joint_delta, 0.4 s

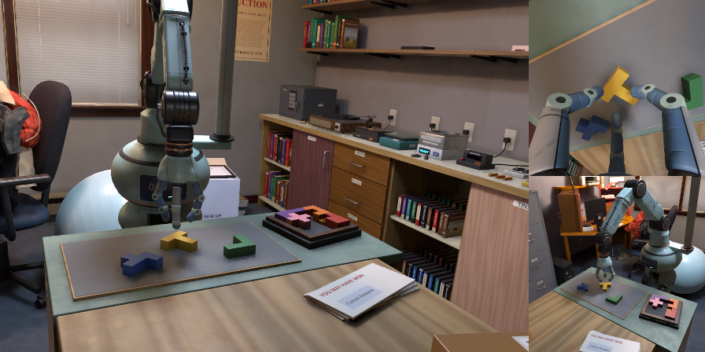R joints -1 37 96 0 40 -50, 520 11 77, 0 0 -100, 62 78 0, 45, tips 0 -30 147, 27 15 147, -26 15 147. Torso joints 296. Base. Camera 1531 -70 438, -94 26 -24, 25 97 6

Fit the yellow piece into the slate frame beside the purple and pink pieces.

R499512502499486504516t500491500i507504500m493504500
